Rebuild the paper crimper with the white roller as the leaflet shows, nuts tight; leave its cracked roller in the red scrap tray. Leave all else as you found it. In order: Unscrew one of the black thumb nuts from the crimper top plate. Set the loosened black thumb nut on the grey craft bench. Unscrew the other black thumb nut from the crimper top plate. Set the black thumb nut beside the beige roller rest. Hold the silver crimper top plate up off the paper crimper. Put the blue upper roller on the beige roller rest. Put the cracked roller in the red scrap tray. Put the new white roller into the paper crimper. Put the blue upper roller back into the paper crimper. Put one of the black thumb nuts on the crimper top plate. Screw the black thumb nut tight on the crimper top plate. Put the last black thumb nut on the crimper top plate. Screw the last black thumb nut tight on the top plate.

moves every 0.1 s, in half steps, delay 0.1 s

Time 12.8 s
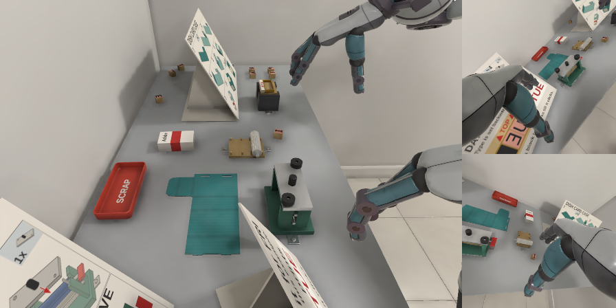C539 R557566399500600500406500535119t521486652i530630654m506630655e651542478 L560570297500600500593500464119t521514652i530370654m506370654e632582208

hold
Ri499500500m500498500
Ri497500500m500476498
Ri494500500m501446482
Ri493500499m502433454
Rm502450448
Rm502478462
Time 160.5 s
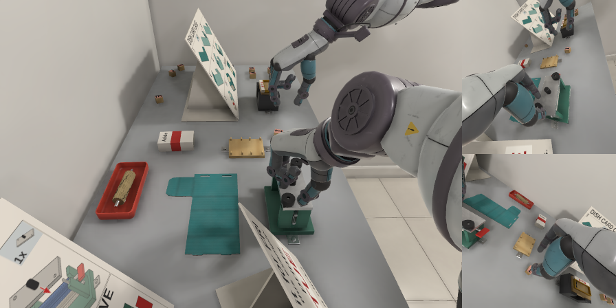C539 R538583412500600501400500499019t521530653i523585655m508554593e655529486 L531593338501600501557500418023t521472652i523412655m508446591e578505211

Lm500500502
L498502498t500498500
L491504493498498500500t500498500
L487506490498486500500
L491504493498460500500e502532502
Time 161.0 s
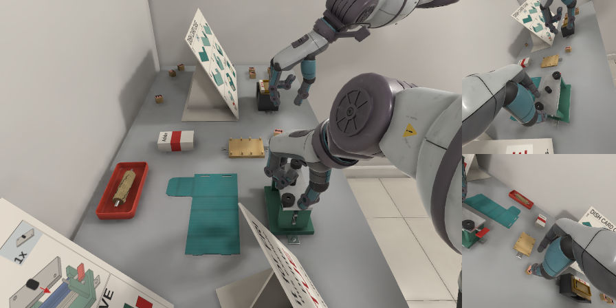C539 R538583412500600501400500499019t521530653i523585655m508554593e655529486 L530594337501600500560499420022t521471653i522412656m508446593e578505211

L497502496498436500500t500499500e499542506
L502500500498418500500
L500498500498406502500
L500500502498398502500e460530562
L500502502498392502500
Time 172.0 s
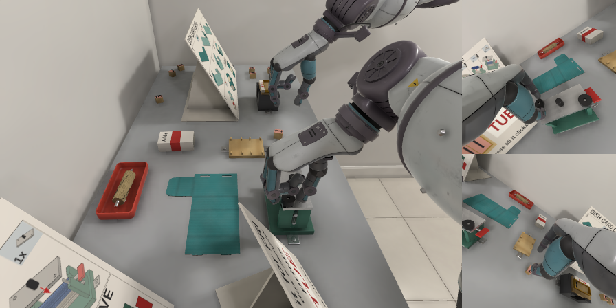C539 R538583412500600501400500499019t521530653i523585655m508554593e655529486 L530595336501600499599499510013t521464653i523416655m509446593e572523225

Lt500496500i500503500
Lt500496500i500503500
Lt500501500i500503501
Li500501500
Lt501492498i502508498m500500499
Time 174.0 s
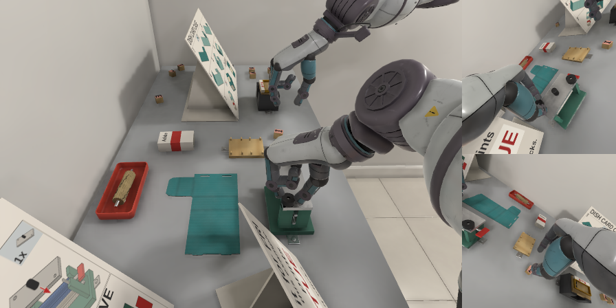C539 R539583412499600501400500499019t521530653i523585655m508554593e655529486 L530595336501600499585499447006t528459653i523422654m509444578e579517212

L497500496502544500500e510480483
L497500494502534500500
hold
hold
L493500493500500500500
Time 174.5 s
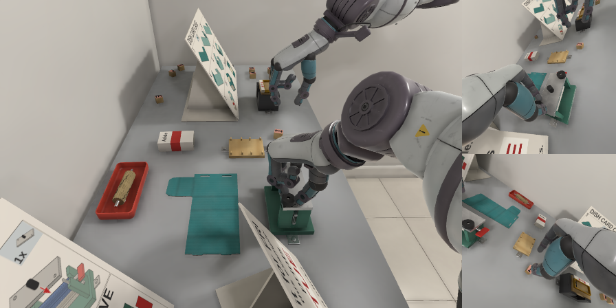C539 R539583412499600501400499499019t521530653i523585655m508554593e655529486 L530595337501600500571499429003t527458652i524425654m509444578e580514210

Lt493480493
L500500498500500500500
hold
hold
hold
Lt495484494i502515495
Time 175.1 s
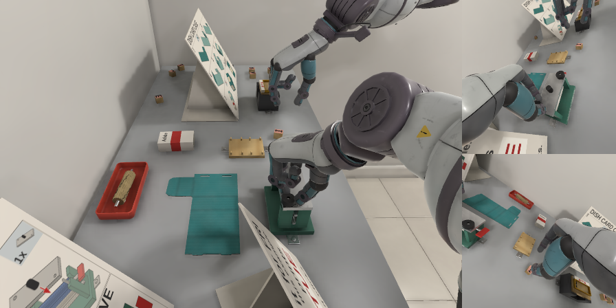C539 R539583412500600501400500499019t521530653i523585655m508554593e655529486 L531595337501600500570499429002t525457652i524425654m509444578e580515210

Lt498493498i501506498
Lt500501500i500499500
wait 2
Lt499500500i500499500
L498502498t499501500i500498500
Lt498508500i499494500m500501503
Lt496514500i497488500m500500507
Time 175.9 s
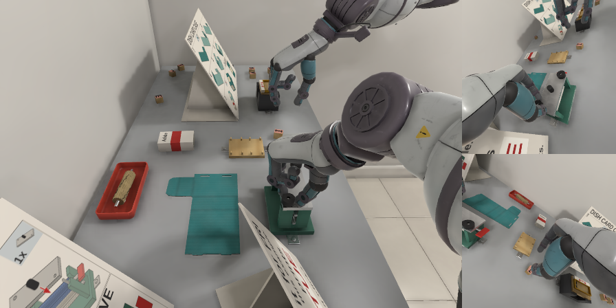C539 R539583412500600501400500499019t521530653i523585655m508554593e655529486 L530595337501600500570499429007t526460653i524421654m509444578e581514209

Lt496517500i497485500m500500507
Lm500500508
Lt499506500i500495500m500500507
Lm500501506
Lm500500504
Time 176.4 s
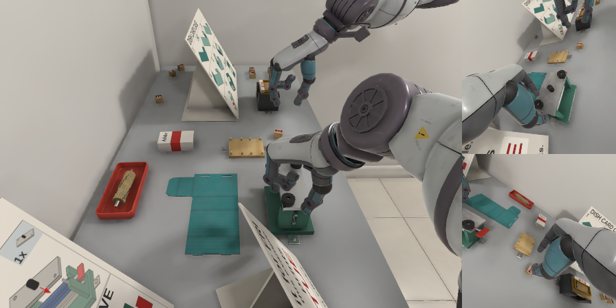C539 R538583412500600501400500499019t521530653i523585655m508554593e655529486 L530595337501600500570499429032t522478653i522406654m509445590e580514210

L500498500
L498478498
L495450495
L503436479500492500500
L519442463498480500500
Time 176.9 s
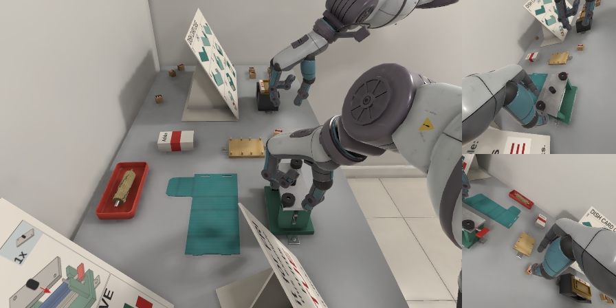C539 R538583412500600501400500499019t521530653i523585655m508554593e655529486 L530589336501600500571499429032t522478653i522406654m509445593e582512208

L532462449498470500500
L537482445500466500500
L537496441500462500500e537490461
L536500439498462500500
L538498440498462498500
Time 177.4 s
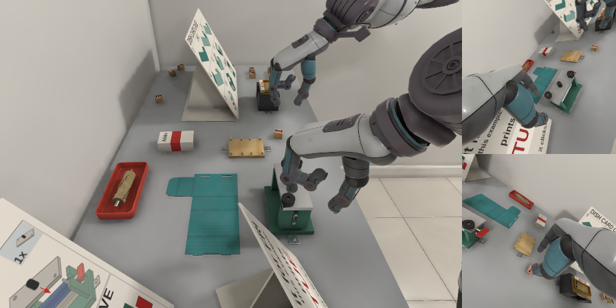C539 R539583412500600501400500499019t521530653i523585655m508554593e655529486 L538582323501600500587500451032t522478653i522406654m509445593e591509197

L540500440498464498500
L538498440498464500500
L538498440498464500500
L537498443498464500500
L535498445498464498500
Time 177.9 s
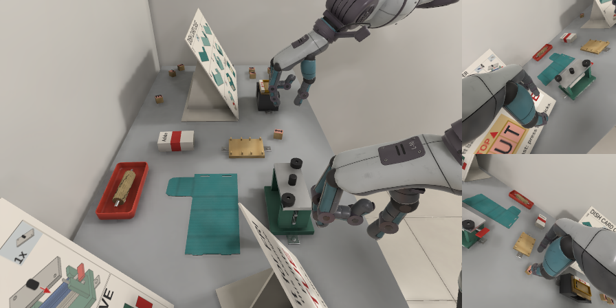C539 R539583412500600501400500499019t521530653i523585655m508554593e655529486 L547581308501600500598500481032t522478653i522406654m509445593e600508189

L530500452498470498500
L523500463498478498500
L513500478498486500500
L505500491
hold
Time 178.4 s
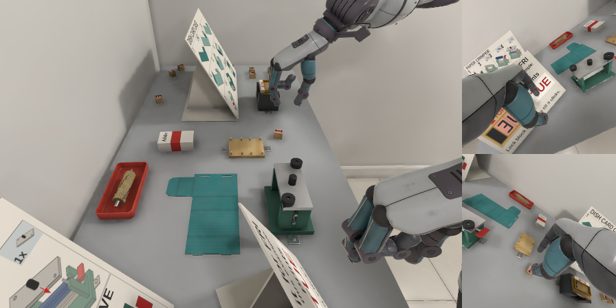C539 R539583412500600501400500499019t521530653i523585655m508554593e655529486 L553581298500600500600500501032t522478653i522406654m509445593e605507186

hold
hold
hold
hold
hold
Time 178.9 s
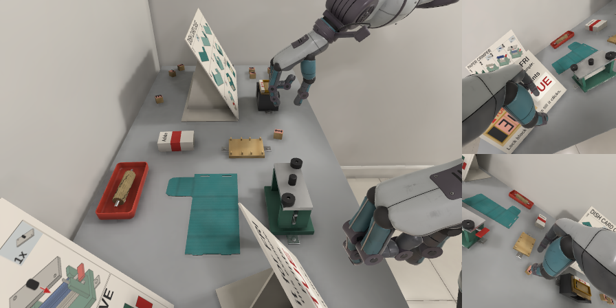C539 R538583412500600501400500499019t521530653i523585655m508554593e655529486 L553581298501600499600499501032t522478653i522406654m509445593e604508186

hold
hold
hold
hold
hold
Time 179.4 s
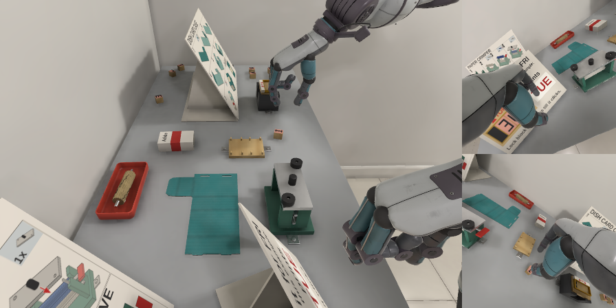C539 R538583412500600501400500499019t521530653i523585655m508554593e655529486 L553581298501600499600499501032t522478653i522406654m509445593e604508186

done
